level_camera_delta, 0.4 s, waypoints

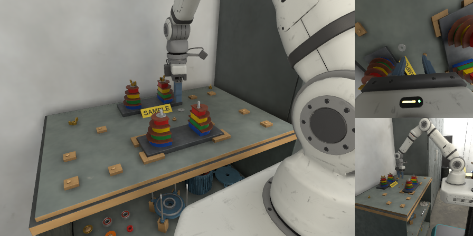R -2 283 717, 0 100 -2, 12 -2 -99, 44. Base. Camera 372, -1 46 89, 100 1 0

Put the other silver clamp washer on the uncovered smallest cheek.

R511549542501522500500 B500500500
